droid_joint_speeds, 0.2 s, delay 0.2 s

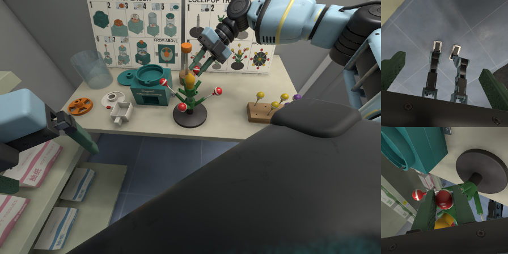R joints 123 61 -103 80 143 -71 34, 553 -305 142, 3 75 -66, -44 -59 -68, 25. L joints 147 33 -98 122 -62 85 -94, 363 104 221, 0 0 -100, 0 -100 0, 110. Torso joints 419. Base. Camera 168 -39 456, 48 -31 -82, -54 -84 0

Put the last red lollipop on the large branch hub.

[0.00, 0.00, 0.00, 0.00, 0.00, 0.00, 0.00, 0.64, 0.00, 0.00, 0.00, 0.00, 0.00, 0.00, 0.00, 0.00, 0.000, 0.000, 0.000, 0.00]
